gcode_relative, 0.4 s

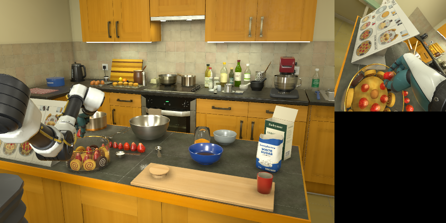R 667 -109 140, 11 11 -99, 72 68 16, 13, tips 15 27 124, 15 65 125, 7 45 63, -10 42 56, -22 41 51. Base. Camera -546 -539 557, 97 3 -25, 3 -100 -1

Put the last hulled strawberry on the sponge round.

G91 G1 X0.2 Y2.2 Z-10.3 A0.0 B0.0 C0.0 S0.0
